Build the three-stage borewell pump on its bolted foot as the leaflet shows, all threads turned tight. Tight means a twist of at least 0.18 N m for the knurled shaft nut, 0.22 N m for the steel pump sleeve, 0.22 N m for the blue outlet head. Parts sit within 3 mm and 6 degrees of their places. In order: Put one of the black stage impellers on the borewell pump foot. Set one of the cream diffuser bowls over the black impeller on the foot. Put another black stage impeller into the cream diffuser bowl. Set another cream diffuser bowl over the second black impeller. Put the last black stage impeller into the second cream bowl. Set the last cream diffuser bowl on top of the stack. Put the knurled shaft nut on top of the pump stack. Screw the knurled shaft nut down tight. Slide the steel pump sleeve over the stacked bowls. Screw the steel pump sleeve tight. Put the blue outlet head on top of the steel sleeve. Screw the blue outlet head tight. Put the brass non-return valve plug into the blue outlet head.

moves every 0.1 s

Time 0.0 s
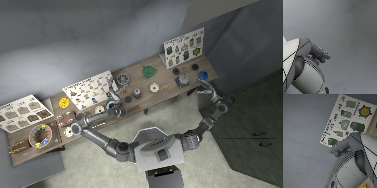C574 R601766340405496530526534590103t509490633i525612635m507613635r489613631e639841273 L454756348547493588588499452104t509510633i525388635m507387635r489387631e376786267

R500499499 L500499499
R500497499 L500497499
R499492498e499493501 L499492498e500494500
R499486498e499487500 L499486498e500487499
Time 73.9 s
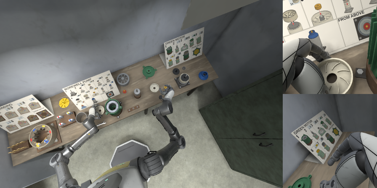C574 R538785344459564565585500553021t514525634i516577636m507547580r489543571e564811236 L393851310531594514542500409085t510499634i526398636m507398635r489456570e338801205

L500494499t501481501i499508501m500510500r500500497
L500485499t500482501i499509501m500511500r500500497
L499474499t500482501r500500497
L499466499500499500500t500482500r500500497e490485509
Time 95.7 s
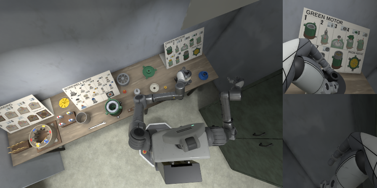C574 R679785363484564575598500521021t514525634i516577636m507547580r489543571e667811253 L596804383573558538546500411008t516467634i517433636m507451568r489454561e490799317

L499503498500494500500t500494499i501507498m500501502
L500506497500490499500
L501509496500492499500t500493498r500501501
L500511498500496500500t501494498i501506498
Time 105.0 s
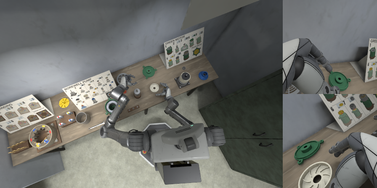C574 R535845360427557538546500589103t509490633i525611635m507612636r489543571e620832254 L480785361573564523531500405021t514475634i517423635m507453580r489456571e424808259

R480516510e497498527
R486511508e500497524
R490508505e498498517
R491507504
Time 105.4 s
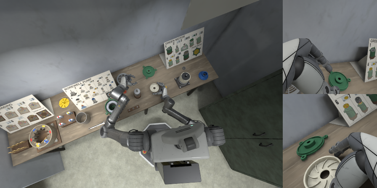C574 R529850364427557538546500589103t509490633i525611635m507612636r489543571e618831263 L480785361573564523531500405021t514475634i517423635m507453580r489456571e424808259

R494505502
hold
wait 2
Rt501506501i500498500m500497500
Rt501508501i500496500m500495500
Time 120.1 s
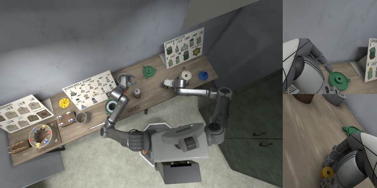C574 R554853367500600500411500546021t515529635i526566636m507567635r489543571e654778322 L480785361573564523531500405021t514475634i517423635m507453580r489456571e424808259

Rt503525492i498488496m500491496r500500497
R501495499t502524493r500500497
R501487499t502523493r500500497
R503480501500495500500t502523493r500500497
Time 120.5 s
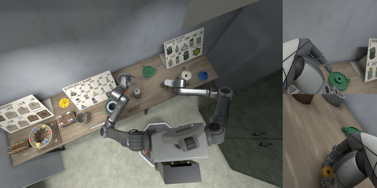C574 R554851367500600500411500546019t515531634i526566636m507566635r489543567e654777322 L480785361573564523531500405021t514475634i517423635m507453580r489456571e424808259

R506478502500487500500t502523493r500500497
R510479503500479500500t502523493r500501497
R514478504500473500500t502523493r500501497
R517475506500469500500t502523493r500501497e491438524
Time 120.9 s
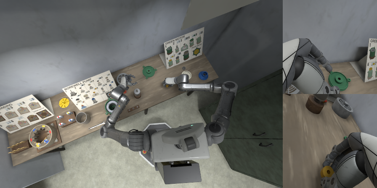C574 R557843368500600501402500521019t515531634i526566636m507566635r489544563e655758330 L480785361573564523531500405021t514475634i517423635m507453580r489456571e424808259

R518473507500468499500t502523493r500501498e490458516
R516473505499467499500t502523493r500501498
R515472504499466500500t502522493r500502499
R515472504499466500500t502522493
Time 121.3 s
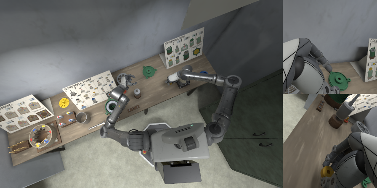C574 R564833371500600502403500475019t515531634i526566636m507566635r489546561e653747334 L480785361573564523531500405021t514475634i517423635m507453580r489456571e424808259

R516473504499466500500t502522493
R516473505499466499500t502523493
R516474505499466499500t502523493e479491512
R516474505499466499500t502522493e475489514
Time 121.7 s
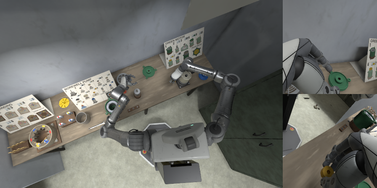C574 R571822374499600501426500433019t515531634i526566636m507566635r489547560e648745337 L480785361573564523531500405021t514475634i517423635m507453580r489456571e424808259

R516474505499466499500t502522493e475490513
R516474505499466499500t502522493e475490512
R516475505500466499500t502523493e476485511
R518476506500466499500t502522493e479483509
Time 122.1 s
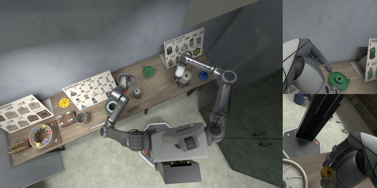C574 R577812376498600501465500406019t515531634i526566636m507566635r489547560e641739341 L480785361573564523531500405021t514475634i517423635m507453580r489456571e424808259

R520480506500466498500t502522493e480487508
R522486507500468498500t502522493e484493506
R522492507500470499500t502522493e486490505
R521496506500474499500t502522493e488486505
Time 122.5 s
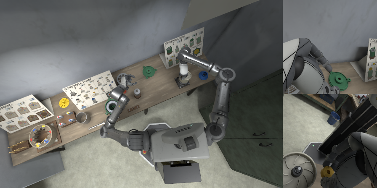C574 R586806379499600500510500401019t515531634i526566636m507566635r489547560e636734343 L480785361573564523531500405021t514475634i517423635m507453580r489456571e424808259

R517498505500481499500t502522493e491486502
R511498503500488499500t502522493e493493502
R505499501500494499500t502522493
Rt502522493
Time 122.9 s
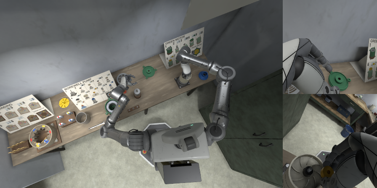C574 R590806381499600500530500405019t515531634i526566636m507566635r489547560e634730343 L480785361573564523531500405021t514475634i517423635m507453580r489456571e424808259

Rt502522493
Rt502522493
R506498500501500499500t502522493
R515497503t502522493
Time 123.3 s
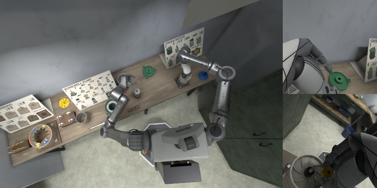C574 R592806381500600500530500405019t515531634i526566636m507566635r489547560e634730343 L480785361573564523531500405021t514475634i517423635m507453580r489456571e424808259

R520498504500500498500t502522493
R518501503t502522493
R512504502t501522493
R505506501t501522493
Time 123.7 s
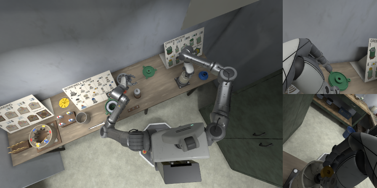C574 R598807383502600500530499405019t515531634i526566636m507566635r489547560e637730342 L480785361573564523531500405021t514475634i517423635m507453580r489456571e424808259

R501508499t501522493
R500508498t501522493
R501505499t501522493
R501502499t501522493
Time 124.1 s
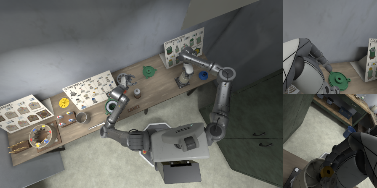C574 R598810383502600500530499405019t515531634i526566636m507566635r489547560e637732343 L480785361573564523531500405021t514475634i517423635m507453580r489456571e424808259

Rt501522493
Rt501522493
Rt501522493m499491496
R501500499t501522493
R501503499t501522493
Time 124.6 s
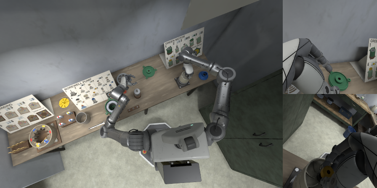C574 R598810383502600500530499405019t515531634i526566636m506566635r489547560e637733343 L480785361573564523531500405021t514475634i517423635m507453580r489456571e424808259

R501504498t501522493
R501503498t501522493
R501501498t501523493
Rt501523493
Rt501523493
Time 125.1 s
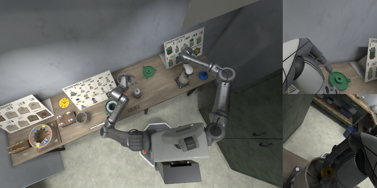C574 R598811383502600500530500405019t515531634i526565635m506566635r489547560e636733343 L480785361573564523531500405021t514475634i517423635m507453580r489456571e424808259

R501501498500505500500t501524492e498499501
R501500499501516501500t501524492i498488496m500491496e503499500
R502499499501529502500t501524492
R502499499501543502500t501524492
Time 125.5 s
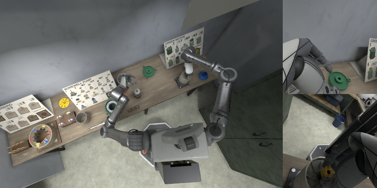C574 R598811383501600501501501400018t515531634i527565635m506566635r489547560e639733342 L480785361573564523531500405021t514475634i517423635m507453580r489456571e424808259

R502499499500552501500t501524492e525500490
R502500498500555501500t501523493m500490496
R502499498500556501500t501523493e538495480
R502499498501556502500t501524492
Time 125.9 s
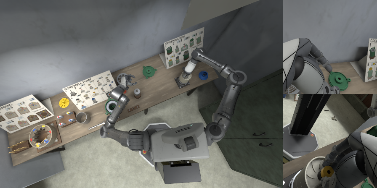C574 R598811383502600500431501428019t515531634i527565636m507567635r489547560e652731336 L480785361573564523531500405021t514475634i517423635m507453580r489456571e424808259

R502499498501557502500t501524492e542487473
R502499498501557501500t501524492
R502500498501555501500t501524492e531478474
R502500498501551501500t501523493
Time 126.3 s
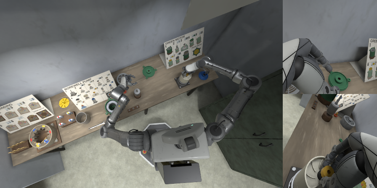C574 R598811383502600500400502498018t515531634i527566636m507567635r489547560e667724324 L480785361573564523531500405021t514475634i517423635m507453580r489456571e424808259

R502500498501546501500t501523493e510466485
R502500498501535502500t501523493i497487496
R501500498501523502500t501522493e492470499
R502500498501518501500t501522492e489474502
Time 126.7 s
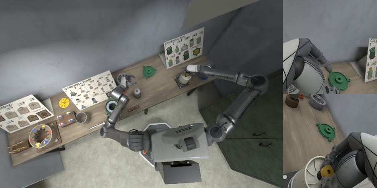C574 R598811383500600500409500542018t515532634i527566636m507567635r489547560e668711320 L480785361573564523531500405021t514475634i517423635m507453580r489456571e424808259

R502500498501516500500t501522492e495486500
R500500496500515500500t501522493i497486495
R500500496500516501500t500522493
R501500496500520501500t501522493
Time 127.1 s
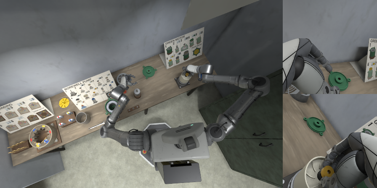C574 R598811383500600500421500562018t515532634i527565636m507567635r489547560e671712318 L480785361573564523531500405021t514475634i517423635m507453580r489456571e424808259

R501500496500531500500t501523493
R501500497500544500500t501522493e513544493
R500500498501552501500t500522493m499488495
R500500498502555501500t500521493e488529514
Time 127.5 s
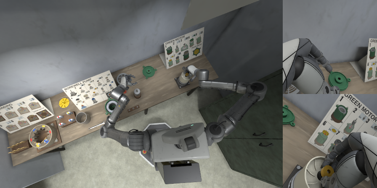C574 R598811383500600500473500596018t516532634i527566636m506568635r489547560e677728315 L480785361573564523531500405021t514475634i517423635m507453580r489456571e424808259

R500500498501556500500t500521493
R500500499501556500500t500521493m500488495
R500500499500556499500t500522493e463516533
R500500498500556499500t500522493e456507535 Le501501502
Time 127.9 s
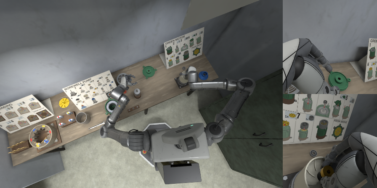C574 R598811383499600501550500587018t515532634i527566636m507567635r489547560e667736325 L480785361573564523531500405021t514475634i517423635m507453580r489456571e424808259

R500500499499556499500t501522493
R500499499499555499500t501522493i496486495e458508527
R500499498499546498500t501523493m500490496
R500499498500534498500t501523492e470496517
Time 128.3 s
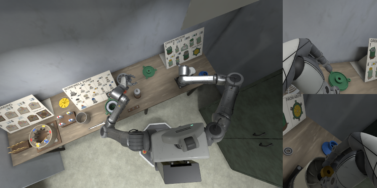C574 R598811383500600501594500534018t515531634i526566636m507567635r489547560e652739335 L480785361573564523531500405021t514475634i517423635m507453580r489456571e424808259

R500499498500519499500t501523492
Rt501523492
Rt501523493
Rt501523493
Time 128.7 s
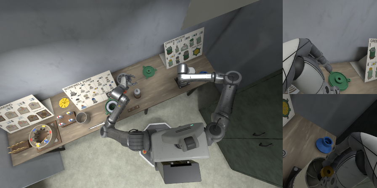C574 R598811383500600501597500523019t515531634i526566636m507567635r489547560e648737338 L480785361573564523531500405021t514475634i517423635m507453580r489456571e424808260

Rt500518495i498489497m499492497
Rt500507498i499496499m500497499
Rt500499500i500501500m500501500
hold
R501500499t500499500
Rt500499500i499500500m500501500
R501500499500498500500t500498500i499502500m500502500
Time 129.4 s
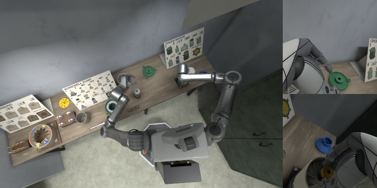C574 R598811383500600501597500523023t515529634i526568636m507569635r489547560e648737338 L480785361573564523531500405021t514475634i517423635m507453580r489456571e424808259

R500499499500489500500t499494499i499508499m500507499r500499503
R500499499500478500500t499495500i500510499m500507500r500498506e510493495
R501499498500463500500t500497500i500507499m500505500r500497507
R501499498500451500500t500501500i500502500r500498507
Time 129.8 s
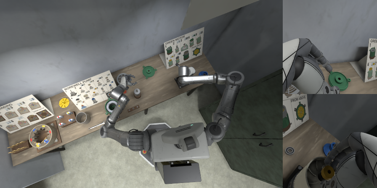C574 R598811384501600500586499551036t514524634i526577635m507576635r489544566e653735335 L480785361573564523531500405021t514475634i517423635m507453580r489456571e424808259

R501500498500445500500i500499500e538488476
R501499498500444501500r500500503
R501499498500443501500
R501499498500443501500r500500501e536487468
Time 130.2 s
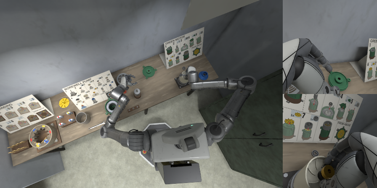C574 R597812383502600499524500597034t514525634i526576635m507576635r489544571e668730324 L480785361573564523531500405021t514475634i517423635m507453580r489456571e424808259

R501499498501443501500
R501498498500444502500
R501499498499447502500e508474488
R501498499500451502500
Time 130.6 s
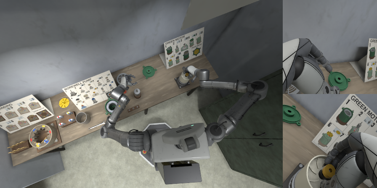C574 R598812382502600499447502585034t514525634i526576635m507576635r489543571e676722315 L480785361573564523531500405021t514475634i517423635m507453580r489456571e424808259

R500497500500460502500
R500496501500474502500
R499497500500485501500
R500498500500490500500
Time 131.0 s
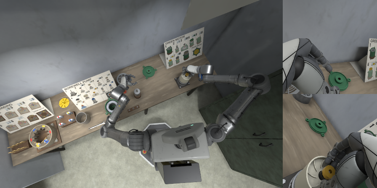C574 R597812383500600500417500555034t514525634i526576635m507576635r489543571e666705320 L480785361573564523531500405021t514475634i517423635m507453580r489456571e424808259

R501497502501491500500e463469517
R500496502501490500500e473483513
R499498498500489500500e491501507
R502501496499489499500e500510504
